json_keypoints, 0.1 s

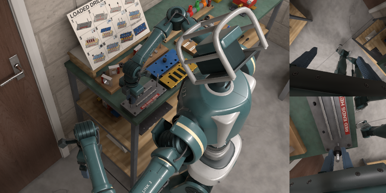R 392 1 82, 1 0 -100, -99 16 -1, 21. L 303 382 186, 0 0 -100, 39 -92 0, 110. Base. Camera -129 747 1286, 31 -52 -79, -83 -56 4
{"right": {"points": [391.5, 0.5, 202.0, 412.5, -2.8, 82.1, 372.0, 3.8, 81.9]}, "left": {"points": [302.3, 382.2, 305.8, 328.0, 322.6, 185.8, 277.0, 442.2, 185.9]}, "base": [0.0, 0.0, 0.000]}

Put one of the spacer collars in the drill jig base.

{"right": {"points": [392.0, 1.0, 177.0, 408.9, -1.5, 57.1, 377.1, 3.7, 56.9]}, "left": {"points": [302.4, 382.5, 305.6, 328.1, 322.9, 185.6, 277.1, 442.5, 185.7]}, "base": [-0.1, -0.1, 0.000]}
